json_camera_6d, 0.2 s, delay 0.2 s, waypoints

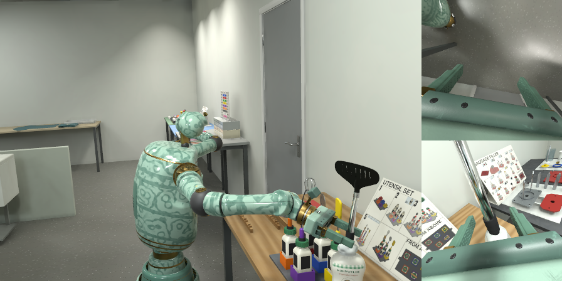R 386 263 1036, 80 35 -49, -57 16 -81, 70. L -162 136 2521, 4 99 16, -17 -15 97, 110. Base. Camera 1502, -5 -99 -16
{"right": {"position": [0.386, 0.263, 1.036], "rotation": [0.207, -0.921, -0.331, -0.567, 0.163, -0.808], "gripper": 0.070}, "left": {"position": [-0.162, 0.136, 2.521], "rotation": [-0.984, 0.071, -0.165, -0.175, -0.154, 0.972], "gripper": 0.110}, "base": [0.000, 0.000, 0.000]}

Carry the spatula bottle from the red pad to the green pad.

{"right": {"position": [0.349, 0.246, 1.059], "rotation": [0.204, -0.921, -0.333, -0.562, 0.169, -0.810], "gripper": 0.070}, "left": {"position": [-0.162, 0.136, 2.521], "rotation": [-0.983, 0.074, -0.165, -0.175, -0.153, 0.973], "gripper": 0.110}, "base": [0.000, 0.000, 0.000]}
